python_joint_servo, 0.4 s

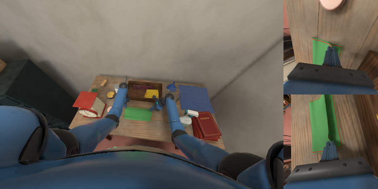R joints -6 16 68 37 -92 99, 491 -36 49, -17 59 -79, 98 1 -21, 2. L joints 0 23 64 0 -108 -90, 493 215 49, -36 0 -93, 93 0 -36, 2. Torso joints 825. Base. Camera 101 8 879, 55 7 -83, 12 -99 0
right.servo_j([-0.107, 0.288, 1.193, 0.649, -1.605, 1.722])
right.gripper.move(0.002)
left.servo_j([0.000, 0.404, 1.119, 0.001, -1.888, -1.574])
left.gripper.move(0.002)
torso.move(0.825)
base.move(0.000, 0.000, 0.000)

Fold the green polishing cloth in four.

right.servo_j([-0.105, 0.405, 0.943, 0.637, -1.545, 1.677])
right.gripper.move(0.001)
left.servo_j([-0.001, 0.557, 0.773, -0.001, -1.765, -1.572])
left.gripper.move(0.000)
